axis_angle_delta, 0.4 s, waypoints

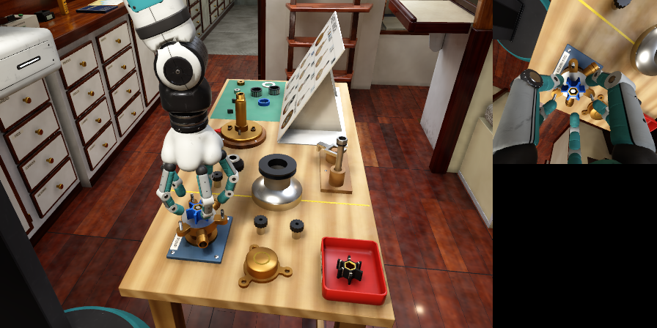R 470 97 104, 0 0 -100, 95 -32 0, 67, tips 0 -42 146, 39 -12 147, 24 33 147, -25 33 147, -39 -13 147. Base. Camera 685 -391 529, -20 80 -56, 97 23 -2

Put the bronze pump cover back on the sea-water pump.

position: 8.0 -3.2 -0.1; rotation: -0.01 0.06 -1.00 2.8; gripper: 6.7; thumb: 0.0 0.0 0.0; index: 0.0 0.0 0.0; middle: 0.0 0.0 0.0; ring: 0.0 0.0 0.0; little: 0.0 0.0 0.0
base: 0.0 0.0 0.0
